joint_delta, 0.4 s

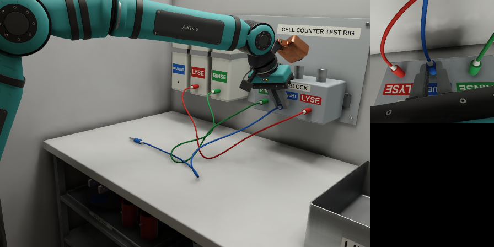R joints 9 16 82 4 49 -26, 935 -118 179, 55 -2 -83, -22 96 -17, 14. Camera 168 -813 421, 51 81 -30, 85 -53 3

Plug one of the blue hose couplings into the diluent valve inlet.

R517527463614534463486
